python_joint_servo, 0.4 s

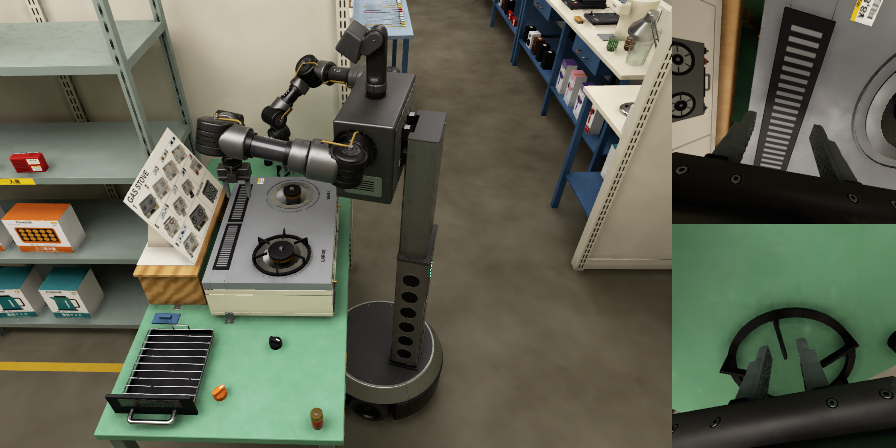R joints 84 29 -125 86 -61 -5 -107, 512 -321 895, -5 -15 -99, 96 -27 -1, 30. L joints 101 9 -113 92 -69 10 98, 530 90 1066, 0 1 -100, -97 -26 0, 63. Torso joints 887. Base. Camera -246 1326 2120, 24 -72 -65, -96 -29 -4
right.servo_j([1.471, 0.511, -2.175, 1.494, -1.064, -0.079, -1.860])
right.gripper.move(0.030)
left.servo_j([1.762, 0.162, -1.981, 1.608, -1.196, 0.173, 1.703])
left.gripper.move(0.063)
torso.move(0.887)
base.move(0.000, 0.000, 0.000)

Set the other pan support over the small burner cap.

right.servo_j([1.420, 0.516, -2.127, 1.457, -1.078, -0.110, -1.896])
left.servo_j([1.954, 0.284, -1.994, 1.741, -1.213, 0.292, 1.822])
left.gripper.move(0.040)
